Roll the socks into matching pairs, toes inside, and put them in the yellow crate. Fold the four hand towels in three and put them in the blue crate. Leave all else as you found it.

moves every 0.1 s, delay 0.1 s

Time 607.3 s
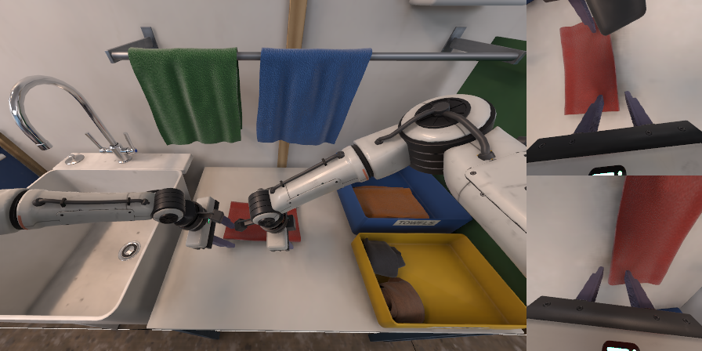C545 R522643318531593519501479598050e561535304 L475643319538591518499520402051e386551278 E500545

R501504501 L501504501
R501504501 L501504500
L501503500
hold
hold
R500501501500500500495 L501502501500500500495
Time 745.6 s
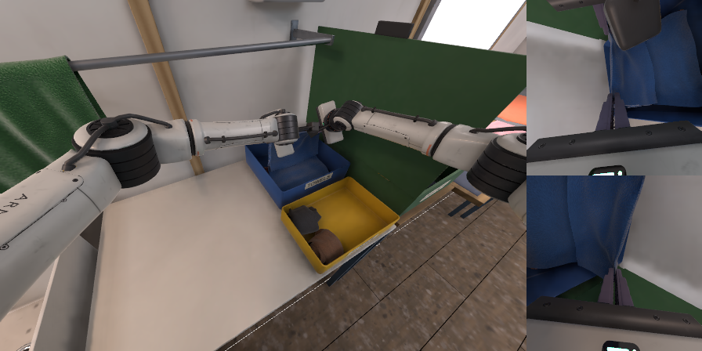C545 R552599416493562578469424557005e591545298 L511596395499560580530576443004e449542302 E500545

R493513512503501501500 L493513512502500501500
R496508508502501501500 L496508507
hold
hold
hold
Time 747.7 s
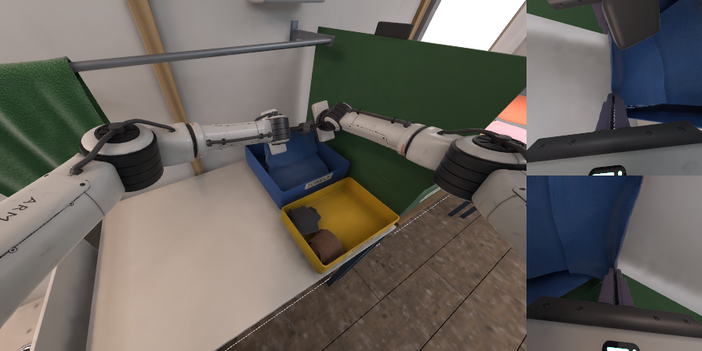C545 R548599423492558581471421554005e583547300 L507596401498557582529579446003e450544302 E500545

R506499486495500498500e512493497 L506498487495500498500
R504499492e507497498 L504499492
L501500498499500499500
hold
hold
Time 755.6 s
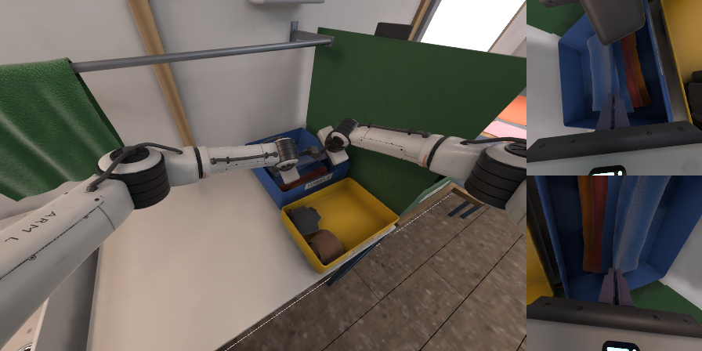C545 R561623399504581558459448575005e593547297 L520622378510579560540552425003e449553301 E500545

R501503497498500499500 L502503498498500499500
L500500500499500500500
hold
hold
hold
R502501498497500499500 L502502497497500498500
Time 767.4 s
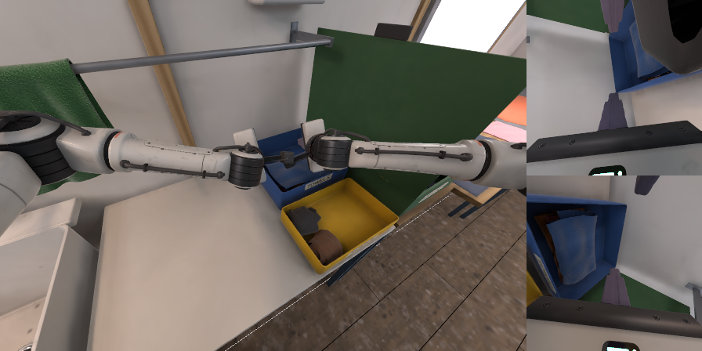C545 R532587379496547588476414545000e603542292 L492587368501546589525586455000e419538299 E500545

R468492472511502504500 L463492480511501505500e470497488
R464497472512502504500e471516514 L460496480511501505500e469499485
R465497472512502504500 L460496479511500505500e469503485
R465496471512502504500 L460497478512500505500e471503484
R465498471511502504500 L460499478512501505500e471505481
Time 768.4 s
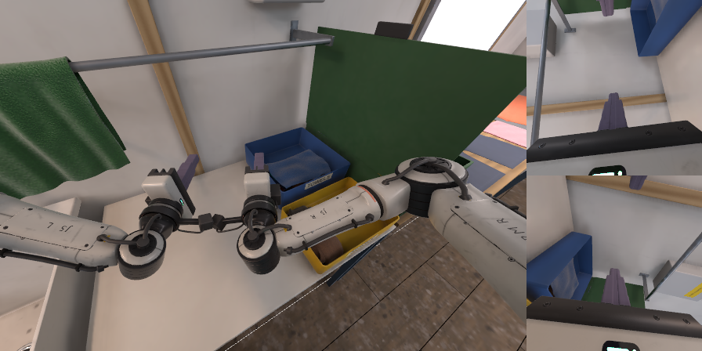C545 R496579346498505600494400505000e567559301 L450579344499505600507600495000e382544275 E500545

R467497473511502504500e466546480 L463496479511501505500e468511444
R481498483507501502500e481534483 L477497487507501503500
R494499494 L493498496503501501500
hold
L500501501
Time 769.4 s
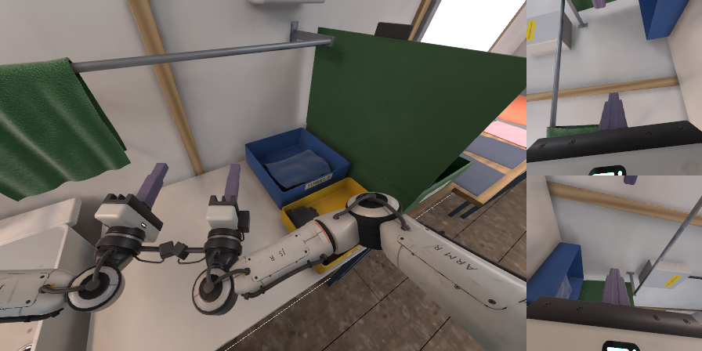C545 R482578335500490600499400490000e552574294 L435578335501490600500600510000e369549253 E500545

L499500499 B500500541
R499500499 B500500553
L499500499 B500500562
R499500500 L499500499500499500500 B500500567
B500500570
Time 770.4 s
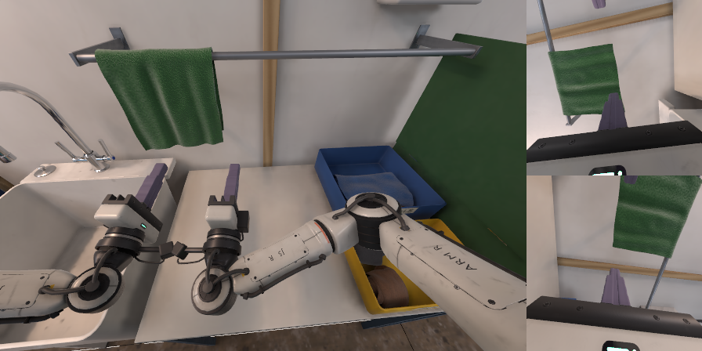C545 R482578335500490600499400490000e552574294 L435578335500490600500600510000e370550253 E500545

L501500501 B500500521
R501500500
R502500500 L501500501
hold
L500500500500501500500
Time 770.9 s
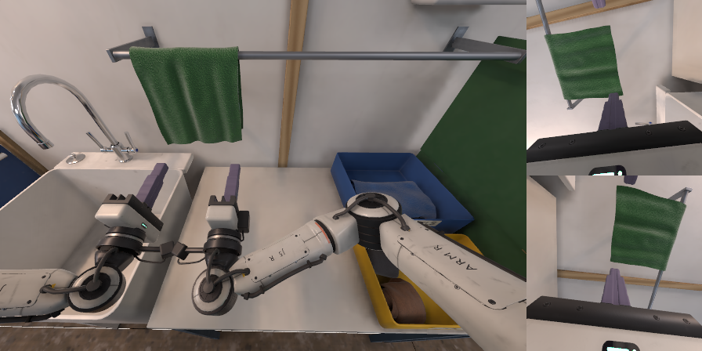C545 R483578335500490600499400490000e552574294 L435578335500490600500600510000e370550254 E500545

L500500500
hold
hold
R497501508502500500540e501506497 L498501508502500500540
R494502515505500500540e502511494 L495502516505500500540
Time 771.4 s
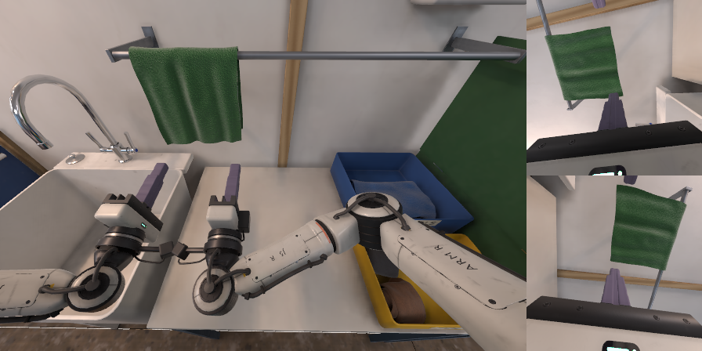C545 R483578335500490600499400490000e552574294 L435578335501490600500600510000e369549253 E500545

R494504518506500500540e501513493 L494503519506500500540
R494503518506500500540e501513493 L495504518506500500540
R494503517505500500540e500512492 L495503517505500500540
R494503517505500500533e498510492 L495502517505500500527
R493503517506499500500e496506496 L494503518505500500500
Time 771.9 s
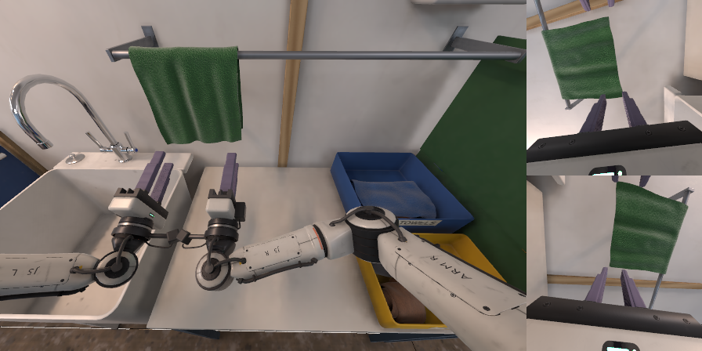C545 R479579344501480598499402480040e552581291 L432579345501480598500598520046e372551258 E500545

R493503517505499500500 L495503517505500500500
R496502510503499499500 L497502510
L499500502501500500500
R501500500500500500500 L500500499
hold
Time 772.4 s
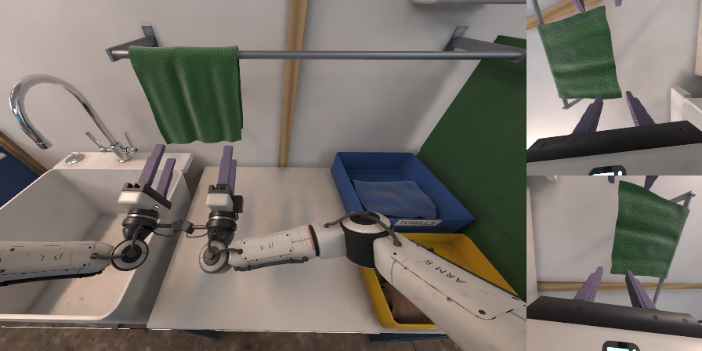C545 R477580351500473596499404473054e550582289 L430580351501473596500596527055e374553262 E500545

R500500501500500500500 L500500501
R500498504503499500500 L501500504502498499500
R500497507506498499500 L502499508505497498500
R501497510508498499500 L503500510506496498500
R500497510508498499500 L503500509506496498500
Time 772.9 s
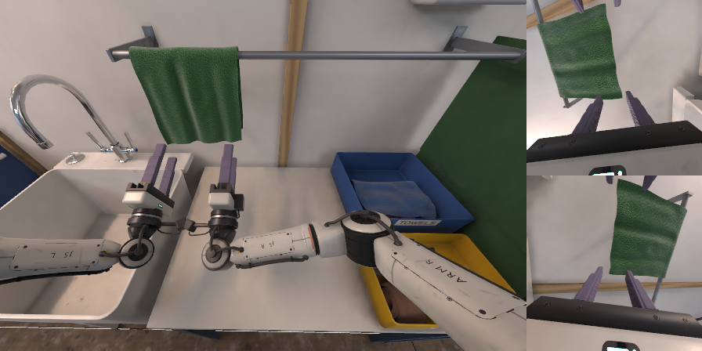C545 R477579352499469595499405469054e550582290 L430580353499469595501595531055e376555265 E500545

R500497509508498499500 L502500509506496498500
R500496509508497499500 L502499509506495498500
R500497509507497499500 L503499509506495498500
R501497510507498499500 L503499509506496499500
R500496510506499499500 L501498510505498499500
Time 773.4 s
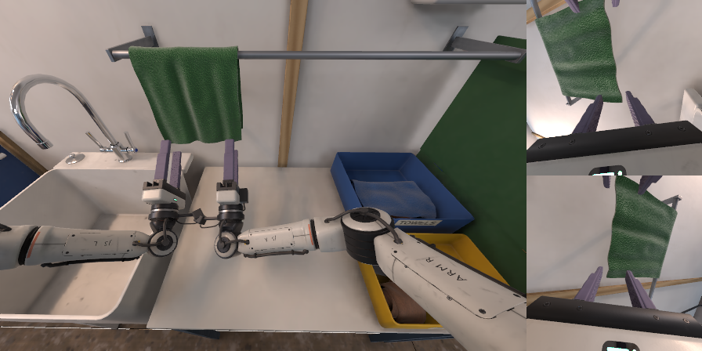C545 R477578358494454589499411454054e550580290 L432579358489458590501591542055e385562273 E500545

R500495511505500499500 L500495511504499499500e509500509
R500494511504500500500 L501494511504500500500
R500494511504500500500 L501494511504500500500
R500493507 L500494506
R500492502 L499492502
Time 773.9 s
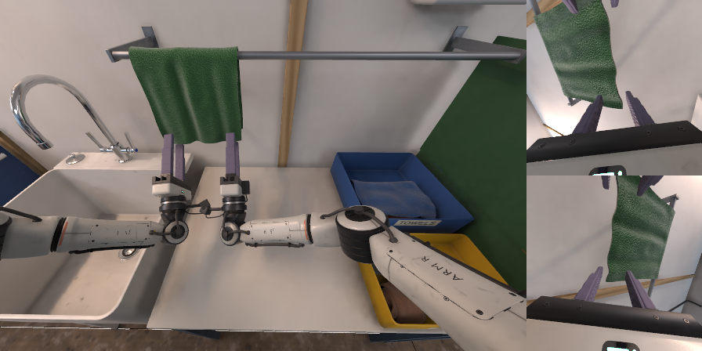C545 R477575364493445583499416445054e547579291 L432577364487450586501586551055e390564278 E500545

R500491500500500500500 L500490500
R500492500 L500491500
R500495500 L500495500
L500498500
hold
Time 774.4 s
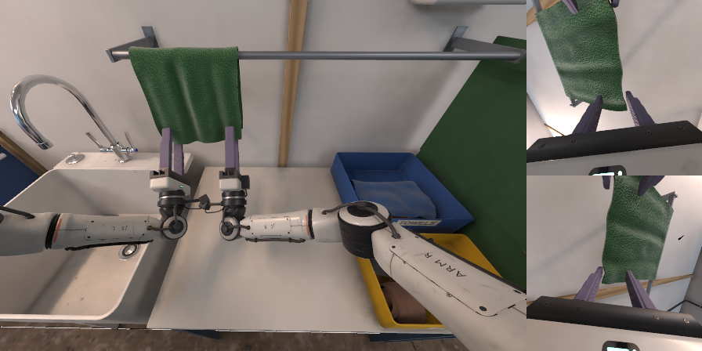C545 R477571365493445583499417445054e548578292 L432573365487450586501586551055e389562277 E500545

hold
hold
hold
hold
hold
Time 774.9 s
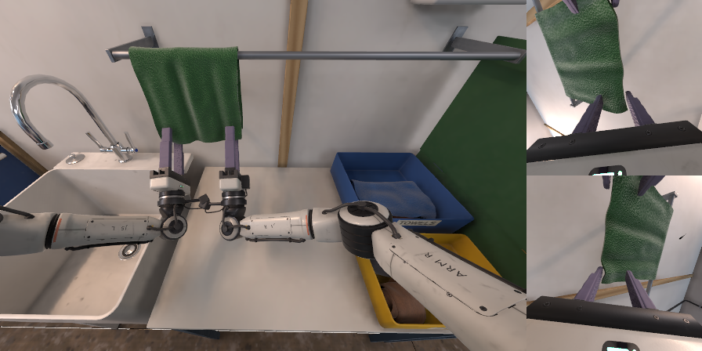C545 R477571364493445583499417445054e548578292 L432573365487450586501586551055e389562277 E500545

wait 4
R500500500500500500493 L500500500501500500493
L500501499
R500501499
L500500499500500500504
R500501499500500500493 L500500499
L500501499500500500493
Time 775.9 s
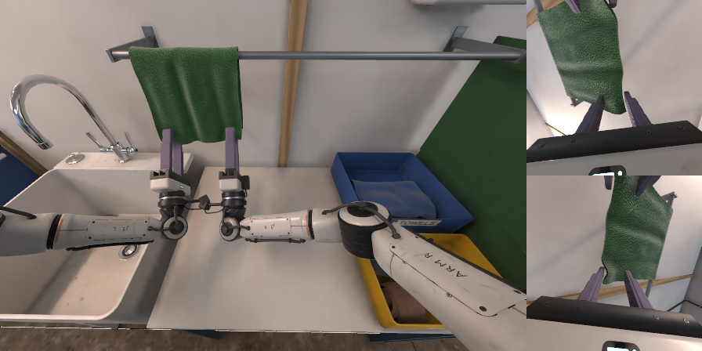C545 R477571364493445583499417445047e548578292 L432573364487449585501586551048e389562277 E500545

R500500499500500500493 L500501499
R500500498 L500501499
R501501499500500500493 L500501499
R500501499 L500501499499500500493
R500501499500500500493
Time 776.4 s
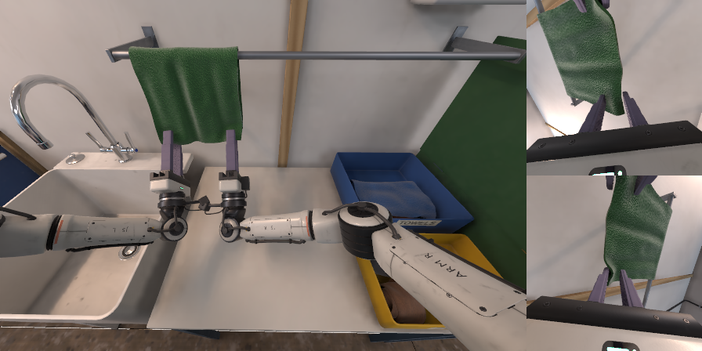C545 R477571364493445583499417445026e549578292 L432574364487449585501586551041e389563277 E500545

L500500499500500500493
R500501499500500500493
L500501499500500500493
R500501499500500500496 L500501499
L500501499500500500493
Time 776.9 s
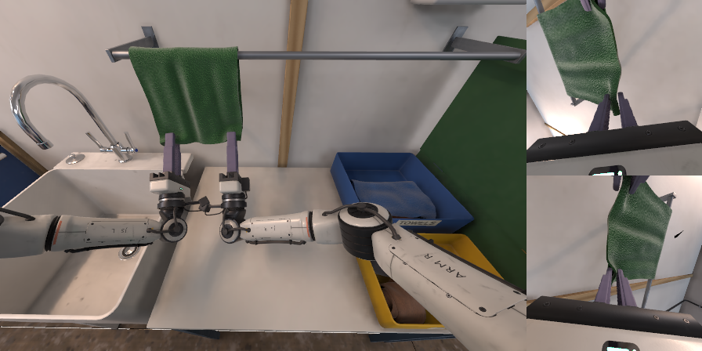C545 R477572363493445583499417445012e549578292 L432574363487450585501586551019e388563277 E500545

R500500499500500500497 L500501499
R500500499 L500501499500500500495
R500501499
L500501499500500500496
R499501499
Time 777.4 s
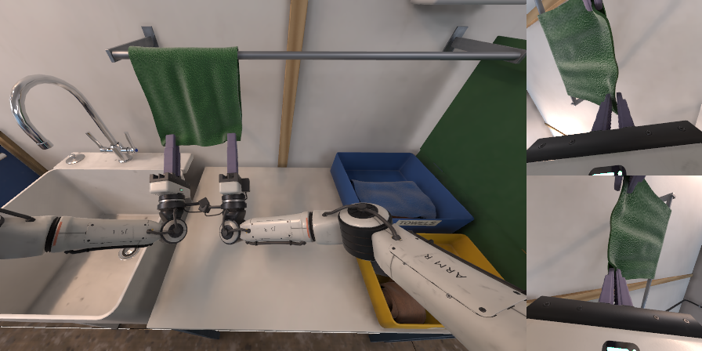C545 R477572363493445583499417445003e549578291 L432574363487450585501586551012e388563277 E500545

R499501499500500500504 L500501499500500500496
R500501499
L500501499
R500500499
R500500499 L500500499
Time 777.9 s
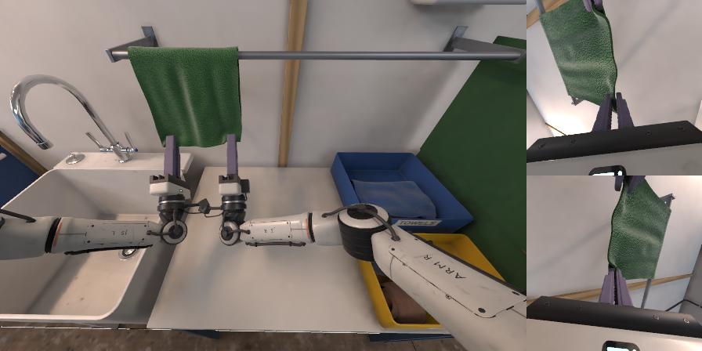C545 R477572362493445583499417445003e548579291 L432575362487450585501586551011e388563276 E500545

R500501499 L500500499
R500501499 L500501499
hold
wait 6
L500500499500500500515
L500499499
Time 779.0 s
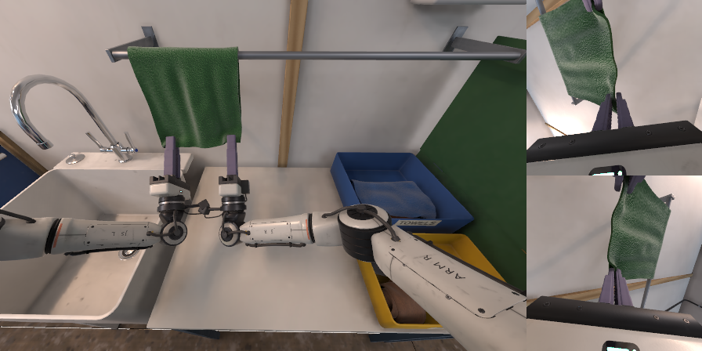C545 R477573362493445583499417445003e548579291 L432575362487450585501586551011e388563276 E500545

L500499499
L500499499
hold
L499499499
L499499498
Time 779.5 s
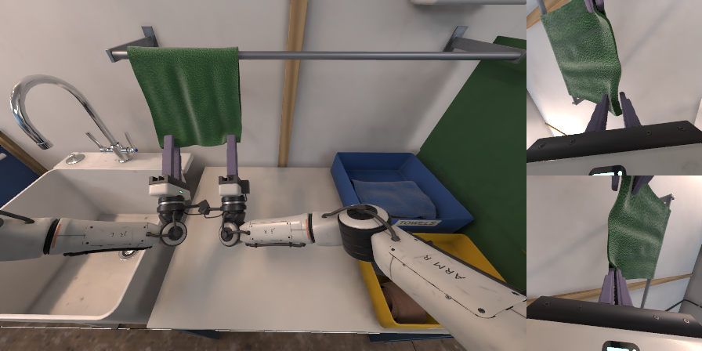C545 R477573362493445583499417445003e548579291 L433575361487450585501586551026e388563276 E500545

hold
L500500499
L500500499
L500500499
hold
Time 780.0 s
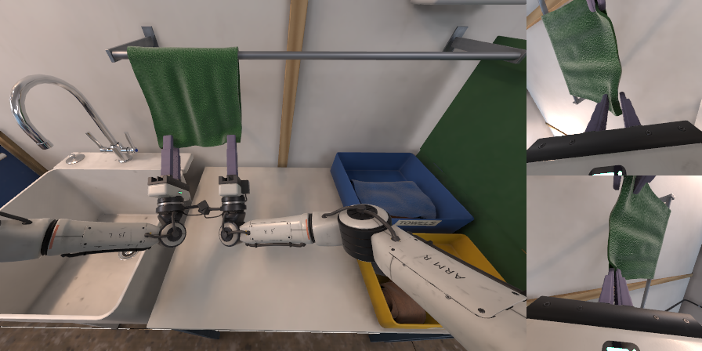C545 R477573362493445583499417445003e548579291 L432574361487450585501586551026e388563276 E500545

hold
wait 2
L500502500500500500514
L500504500
L500506500
L500506500
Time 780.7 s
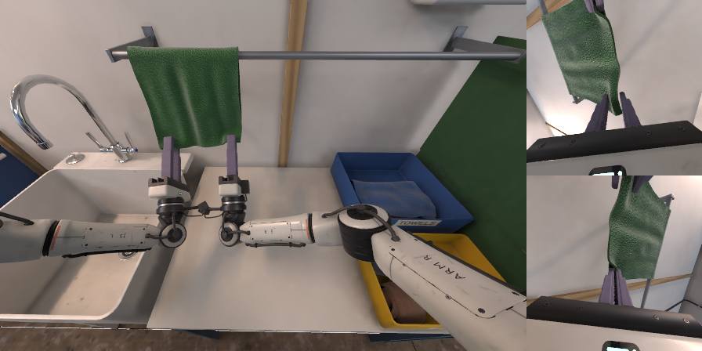C545 R477573362493445583499417445003e548579291 L432576361487450585501586551026e388564276 E500545

L500505500
L501505500
L501505503e504500504
L500505506
L500504507
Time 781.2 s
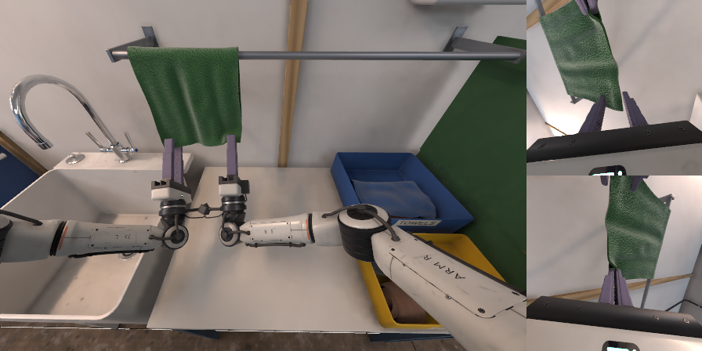C545 R477573362493445583499417445003e549579291 L432578361487449585501586551040e389565277 E500545

L500504507
hold
L500501501
hold
hold
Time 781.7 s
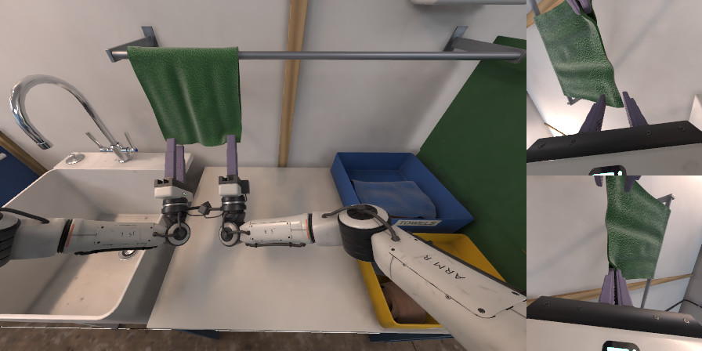C545 R477573362493445583499417445003e548579291 L432580364487449585501586551040e391566278 E500545

hold
hold
hold
hold
hold
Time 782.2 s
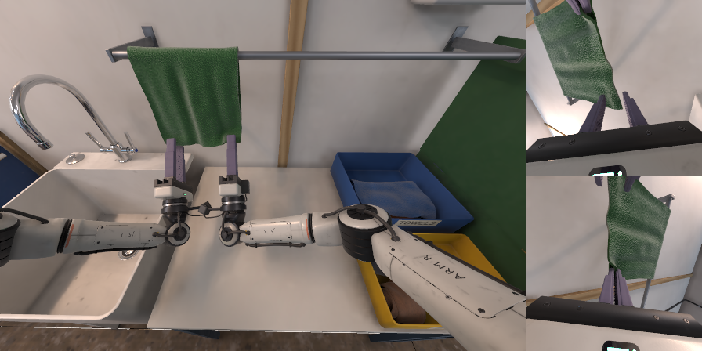C545 R477573362493445583499417445003e548579291 L432580364487450585501586551040e391566278 E500545

hold
hold
hold
hold
hold
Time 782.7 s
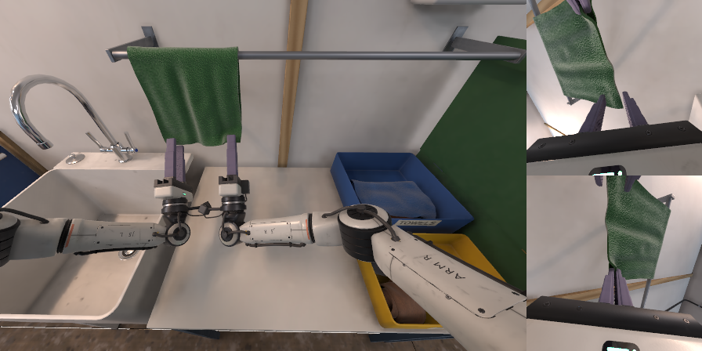C545 R477573362493445583499417445003e548579291 L432580364487450585501586551040e391566278 E500545

L500500501500500500506
L500500503
L499500506
L499499508
L499498507
L500496504
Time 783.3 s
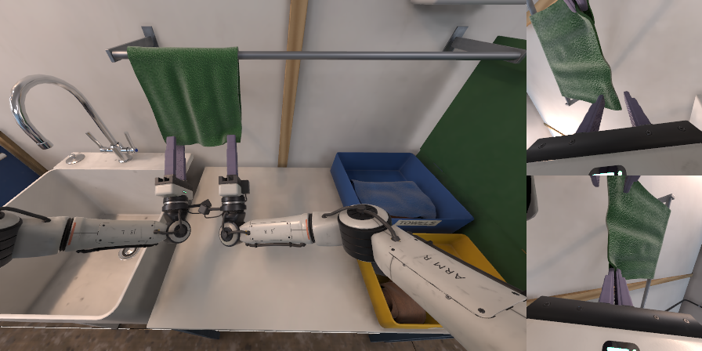C545 R477573362493445583499417445003e549579291 L432580366487449585501586551046e391566278 E500545

L500493502
L500492501
L500492500
L500495500
hold
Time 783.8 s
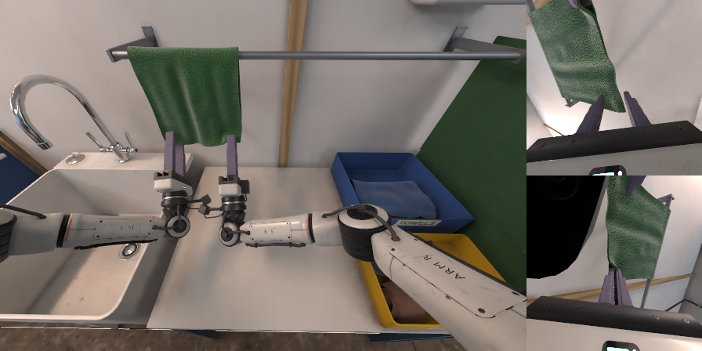C545 R477573362493445583499417445003e548579291 L432576367487450585501586551046e390564278 E500545

hold
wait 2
L500501500500500500493
hold
hold
L500500500500500500504
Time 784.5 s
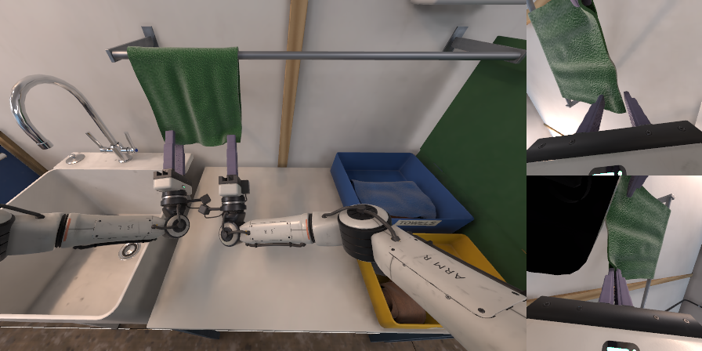C545 R477573362493445583499417445003e548579291 L432576367487450585501586551046e390564278 E500545

hold
L500500500500500500493
hold
hold
L500500500500500500504
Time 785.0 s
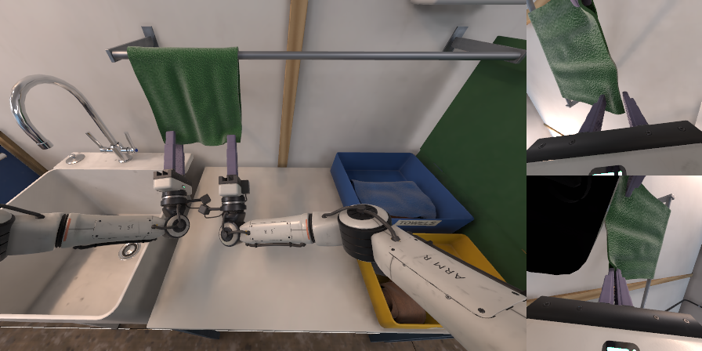C545 R477573362493445583499417445003e548579291 L432576367487450585501586551037e390564278 E500545

L500500500500500500493
hold
hold
L500500500500500500504
L500500500500500500493
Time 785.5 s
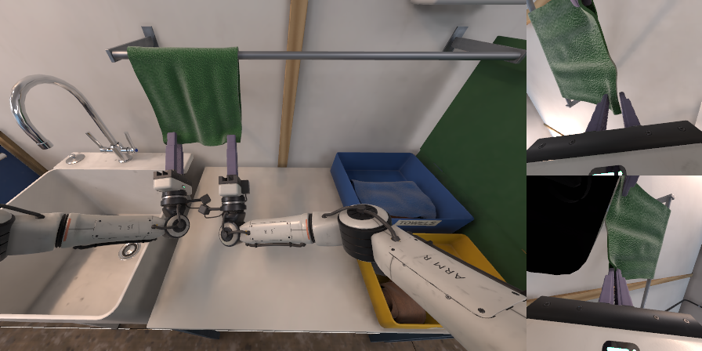C545 R477573362493445583499417445003e548579291 L432576367487450585501586551025e390564278 E500545

hold
hold
L500500500500500500504
L500500500500500500493
hold
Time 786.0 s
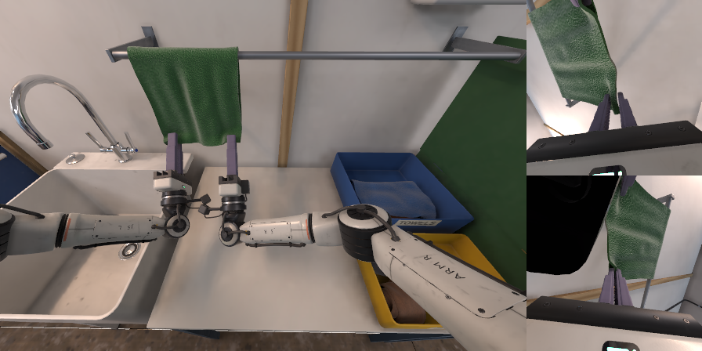C545 R477573362493445583499417445003e548579291 L432576367487450585501586551018e390564278 E500545

hold
L500500500500500500493
L500500500500500500495
hold
hold
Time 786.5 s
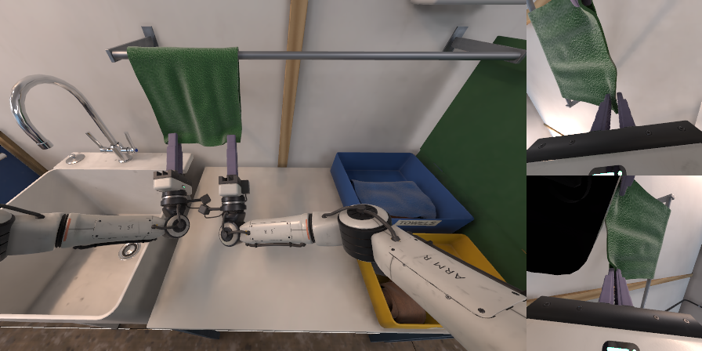C545 R477573362493445583499417445003e548579291 L432576367487450585501586551015e390564278 E500545

L500500500500500500504
L500500500500500500504
hold
L500501500
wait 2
L501501500
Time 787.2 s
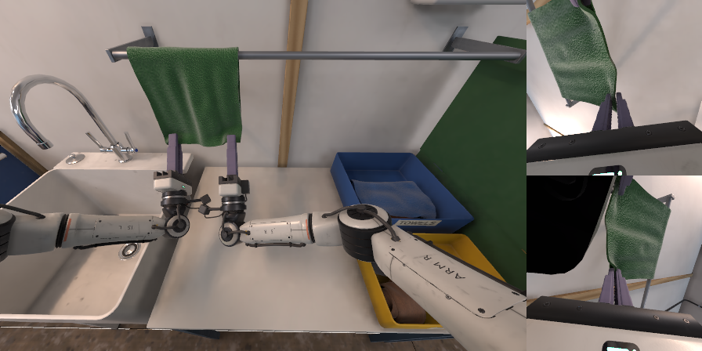C545 R477573362493445583499417445003e548579291 L432576367487449585501586551011e390564278 E500545

hold
L500501501
hold
L500501500
L500501500
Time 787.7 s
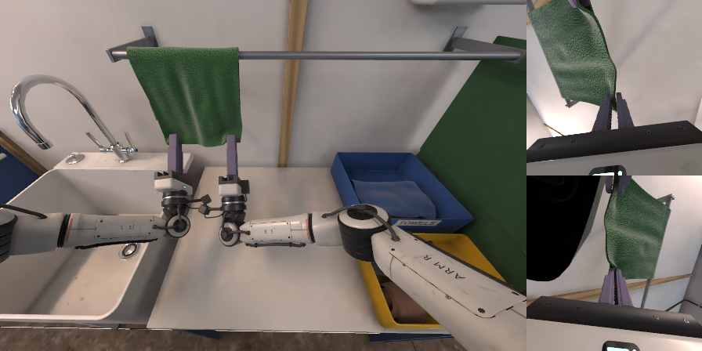C545 R477573362493445583499417445003e548579291 L432577368487449585501586551011e391564278 E500545

L500501500
L500501500
L500501500
L500501500
L500501500
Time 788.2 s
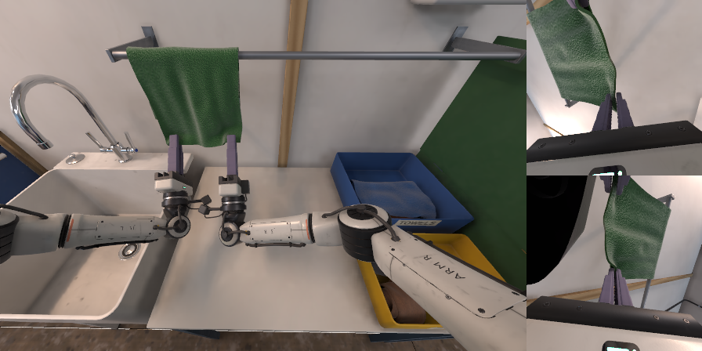C545 R477573362493445583499417445003e548579291 L432577368487450585501586551011e391565278 E500545

hold
hold
L500500499
hold
L500500499
L500500499
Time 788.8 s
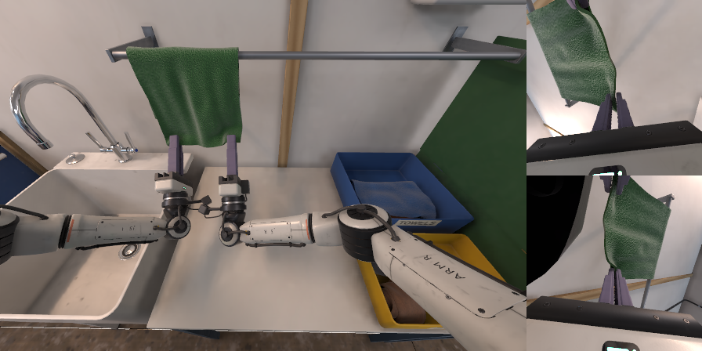C545 R477573362493445583499417445003e548579291 L432577367487450585501586551011e391565278 E500545

L500500498
hold
L500500499
L500500499
hold
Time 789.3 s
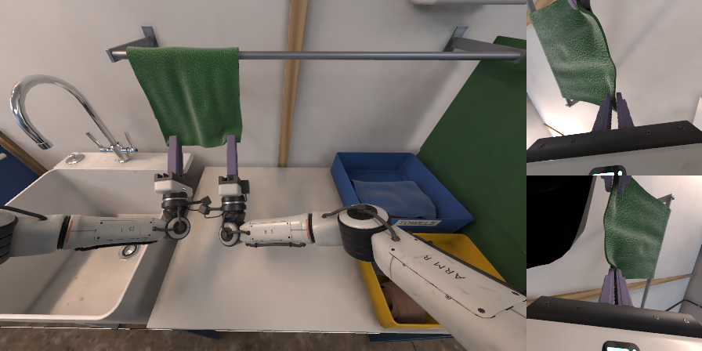C545 R477573362493445583499417445003e548579291 L432577367487450585501586551011e391565278 E500545

L500500499
hold
hold
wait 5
R501502497494500500500e506496503 L500501497494501500500
R502504494488501500500 L500502493489501501500
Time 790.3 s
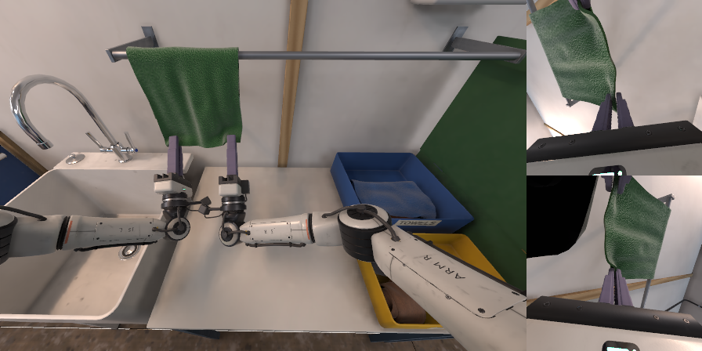C545 R477573361493446584499416446003e548579291 L432578366487451586501587550011e391565278 E500545

R502503493486501501500 L500502491487501501500
R502504494486501501500 L501503492487502500500e485485490
R501504494486501500500 L501503493487502500504e486483491
R501504493486501500500 L500503493487501501504
R502504493486501501500 L500502492487501501500
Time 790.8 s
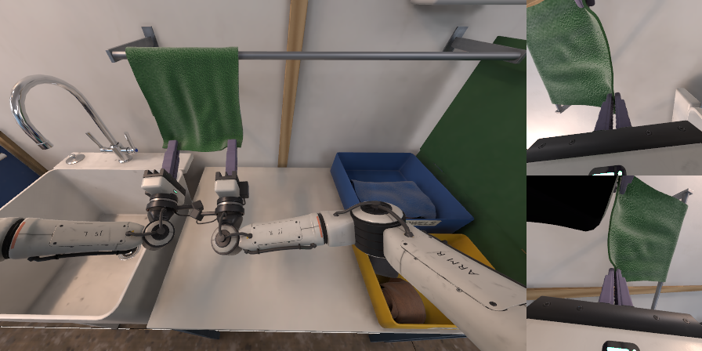C545 R478575358495471595499404470003e554578293 L432579362490474596501596526006e382557272 E500545

R502504494486501501500 L501502492487501501504
R502504494486500500500 L501502493487502501500
R502504493486500500500 L501503493487502500500
R501504493486501501500e499497502 L501503492487501500500
R501505494486502501500 L500503492487501501500
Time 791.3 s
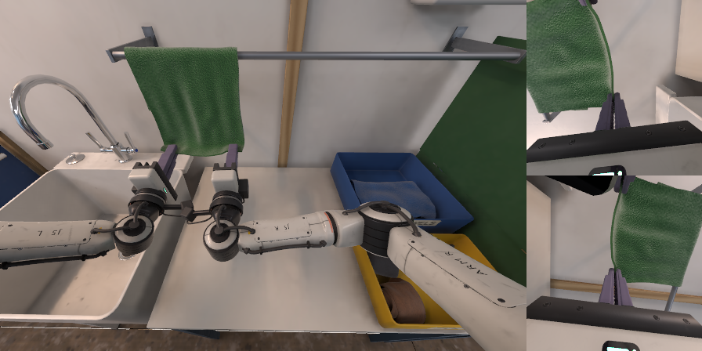C545 R479577354496497600499400497003e557578293 L433580357493499600501600501004e375550265 E500545

R502504494486501500500 L500503492487501501500
R502504493486501500500 L501503492487501500500
R503505492486501500500 L503503491487502500500
R504506490487501500500 L503504489487502500500
R505506489488501500500 L503504488487501499500e497487495
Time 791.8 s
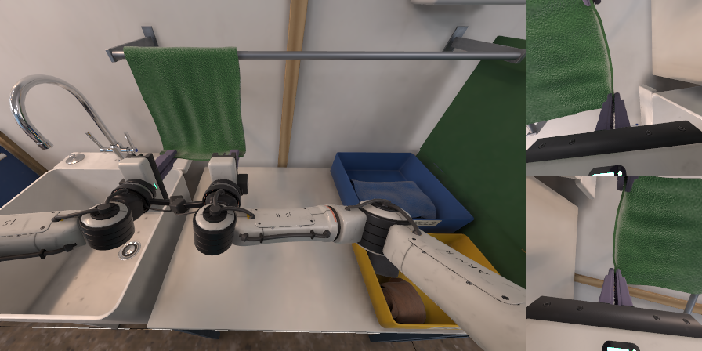C545 R480580350497524597499403524003e555578293 L434582352495523597500597477004e372544259 E500545

R505505490488501500500 L504505489487502499500
R505505490487501500500 L503505489487502500500
R505506489487502500500 L503505488487502500500
R506506489487502500500 L503505488487501500500
R506505490487501499500 L503505489487501499500
